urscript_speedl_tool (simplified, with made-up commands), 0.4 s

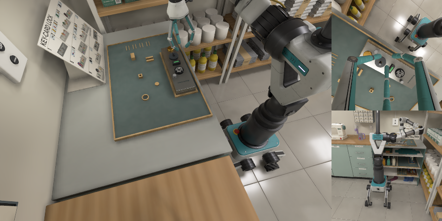R 37 491 671, 9 100 4, 28 1 -96, 38, tips 0 -25 200, 22 12 200, -22 13 200. Base. Camera 1466, -6 84 53, 100 7 0

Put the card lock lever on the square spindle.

speedl(in_tool([-0.063, -0.017, -0.012, -0.02, -0.19, 0.08]), a=5)
rq_move(201)
set_thumb([0.000, 0.000, 0.000])
set_index([0.000, 0.000, 0.000])
set_middle([0.000, 0.000, 0.000])
set_base([0.000, 0.000, 0.000])
